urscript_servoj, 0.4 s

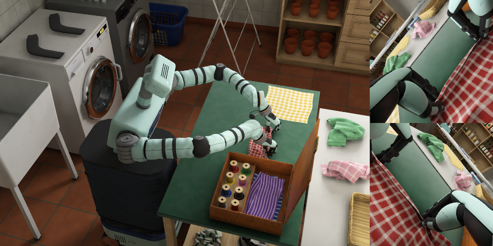R joints 116 16 -96 52 -118 63 -138, 690 93 15, -2 1 -100, 98 20 -2, 0, tips 13 33 105, 20 41 105, 3 39 106. L joints 82 64 -58 88 83 -72 59, 683 243 13, -2 0 -100, -99 13 2, 5, tips 13 -21 104, 18 -40 105, 3 -39 106. Torso joints 113. Base. Camera 797 -1301 1550, -25 67 -69, 95 31 -5
servoj([2.0262, 0.2839, -1.6740, 0.9102, -2.0656, 1.0933, -2.4056]) # right
rq_move(255) # right
set_thumb([0.013, 0.033, 0.105]) # right
set_index([0.020, 0.041, 0.105]) # right
set_middle([0.003, 0.039, 0.106]) # right
servoj([1.4364, 1.1183, -1.0165, 1.5337, 1.4504, -1.2616, 1.0313]) # left
rq_move(238) # left
set_thumb([0.013, -0.021, 0.104]) # left
set_index([0.018, -0.040, 0.105]) # left
set_middle([0.003, -0.039, 0.106]) # left
set_torso([0.113])
set_base([0.000, 0.000, 0.0000])

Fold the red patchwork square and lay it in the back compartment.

servoj([2.0258, 0.2822, -1.6738, 0.9068, -2.0648, 1.0932, -2.4077]) # right
set_thumb([0.015, 0.056, 0.096]) # right
set_index([0.016, 0.027, 0.099]) # right
set_middle([0.005, 0.032, 0.102]) # right
servoj([1.4316, 1.1180, -1.0170, 1.5319, 1.4479, -1.2563, 1.0281]) # left
rq_move(255) # left
set_thumb([0.015, -0.045, 0.098]) # left
set_index([0.016, -0.028, 0.099]) # left
set_middle([0.004, -0.032, 0.102]) # left
